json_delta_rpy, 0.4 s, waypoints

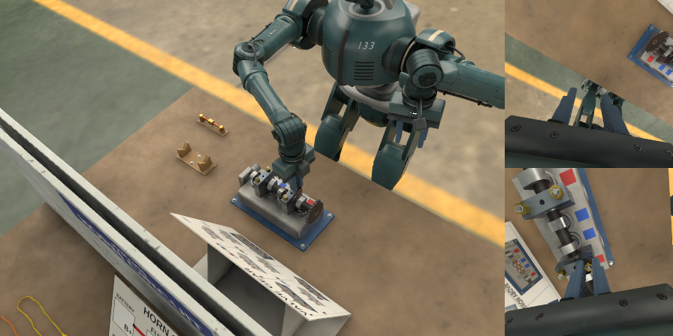R 492 92 139, -1 1 -100, -99 13 1, 12. L 329 318 313, 1 -1 -100, 31 -95 2, 40. Base. Camera 1056 628 1141, -41 -51 -76, -66 73 -14

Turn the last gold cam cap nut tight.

{"right": {"position": {"x": 0.2, "y": 0.0, "z": -1.1}, "rotation": {"roll": -0.6, "pitch": 0.2, "yaw": -50.1}, "grip": 0.00}, "left": {"position": {"x": 0.1, "y": 0.0, "z": 0.0}}, "base": {"forward": -0.2, "left": 0.1, "turn_left": 0.0}}
